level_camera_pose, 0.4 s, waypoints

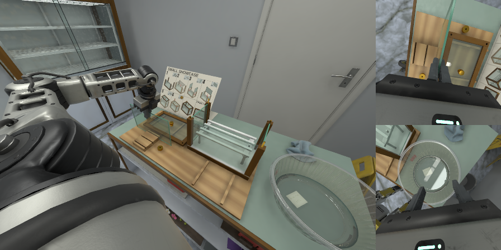R 481 244 148, -6 95 30, 98 0 20, 67. L -198 358 522, -23 96 18, 57 -1 82, 4. Base. Head 47 39. Camera 514, 0 63 78, 100 0 0
R620561287494595530598500520067 L451589381477596518557499582004 B500500500 E500500

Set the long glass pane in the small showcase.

L460576373476596517558500582000
